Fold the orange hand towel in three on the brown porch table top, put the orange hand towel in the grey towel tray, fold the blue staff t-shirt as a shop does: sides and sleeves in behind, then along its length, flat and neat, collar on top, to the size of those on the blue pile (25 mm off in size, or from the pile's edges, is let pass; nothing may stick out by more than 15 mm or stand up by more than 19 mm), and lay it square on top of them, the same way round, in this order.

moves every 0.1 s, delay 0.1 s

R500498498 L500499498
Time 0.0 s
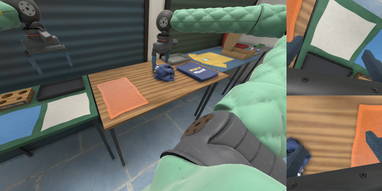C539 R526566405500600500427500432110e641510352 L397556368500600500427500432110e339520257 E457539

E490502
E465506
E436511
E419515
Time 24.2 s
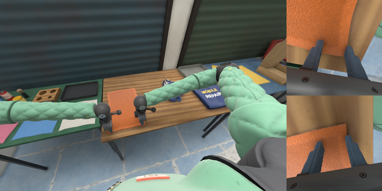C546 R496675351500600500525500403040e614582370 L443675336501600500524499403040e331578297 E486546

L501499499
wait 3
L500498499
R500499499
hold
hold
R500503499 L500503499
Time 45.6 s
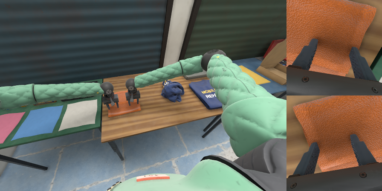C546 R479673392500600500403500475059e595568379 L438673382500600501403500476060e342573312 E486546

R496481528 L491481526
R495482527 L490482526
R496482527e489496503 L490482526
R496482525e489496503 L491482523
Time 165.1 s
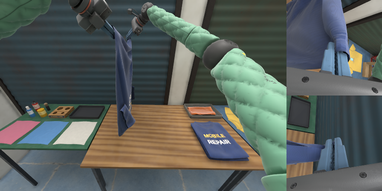C529 R470500475432562539485437576004e576515359 L469500382539560570584446498003e340522317 E500529

L501498498504505517500
L502498498504504517500
L502498498504504516500
L502498498504504516500e508490504
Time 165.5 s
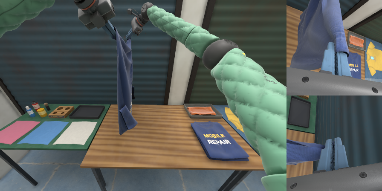C529 R469500475432562539485437576004e577515359 L469500382530564571594466491003e343518318 E500529

L502498498503504515500
L501498498502503510500
L501498498
hold
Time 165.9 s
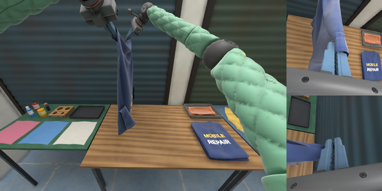C529 R469500475432562539485437576004e576515359 L469500382521566572598487484003e345513319 E500529

hold
hold
hold
L503498498
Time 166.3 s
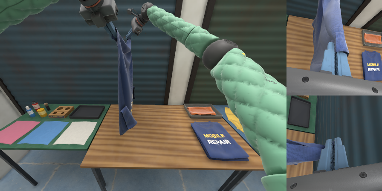C529 R469500475432562539485437576004e576515359 L469500382521566572598487484003e346513319 E500529

L504498497
hold
hold
hold
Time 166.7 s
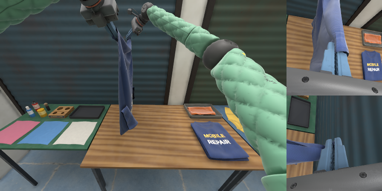C529 R470500475432562539485437576004e576515359 L469500382521566572598487484003e346513319 E500529

hold
hold
hold
hold
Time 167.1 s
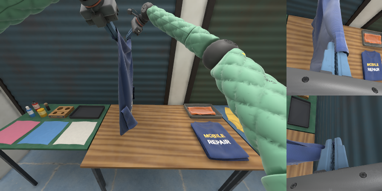C529 R469500475432562539485437576004e576515359 L469500382521566572598487484003e346513319 E500529

hold
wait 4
R500499498 L500499497499503506500
R499499498 L499500496499505512500
R498500499 L499499496498506514500
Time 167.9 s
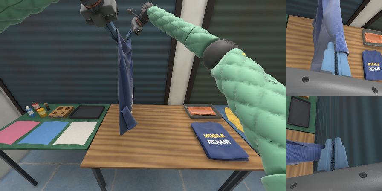C529 R469500475432562539485437576004e576515359 L469500381519568571598493481003e347512319 E500529

R499500499 L499499496498506514500
R499500499 L498500496498507513500
R499499498 L498500496498507513500
R498499498 L498500496498506513500
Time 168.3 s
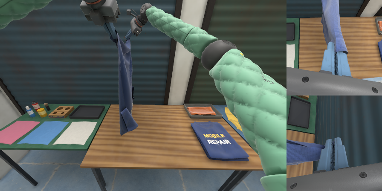C529 R468501475432562539485437576004e575516359 L467501380512573568595512471003e349509320 E500529

R498499498 L499500496498506514500
R498500499 L499499496498506514500
R499500499 L499499496498506514500e506495503
R499500499 L498500497498507513500e505496502
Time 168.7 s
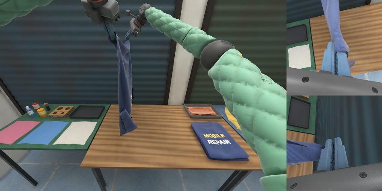C529 R466501476432562539485437576004e574516359 L466501379503576565589528463003e351506320 E500529

R498499498 L498500496498507513500
R497499498 L498500496498506513500e505489498
R498500499 L499500496498505513500e504483493
L500498496499504508500e503491497
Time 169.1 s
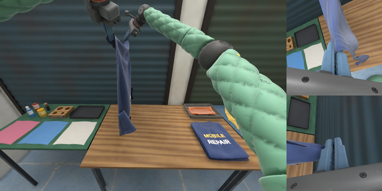C529 R464502476432562539485437576004e572516359 L464502379493578562576545453003e354498317 E500529

Le501501502
hold
hold
hold
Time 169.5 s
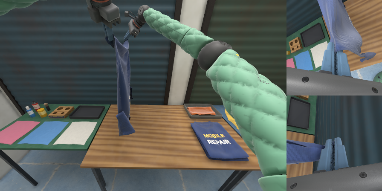C529 R464503476432562539485437576004e572516360 L464502378491578562572548451003e353498317 E500529

hold
R503497497
R503497496
hold
